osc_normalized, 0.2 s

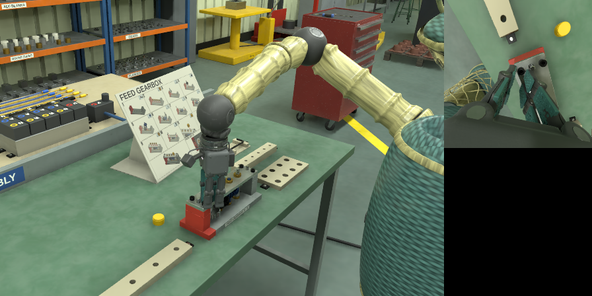R 521 268 930, 0 0 -100, 80 -61 0, 19. Base. Camera -39 1022 1527, 52 -73 -44, -80 -60 4

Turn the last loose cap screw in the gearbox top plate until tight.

[-0.023, 0.026, -0.001, 0.005, -0.001, -0.464, 1.00, 0.000, 0.000, 0.000]
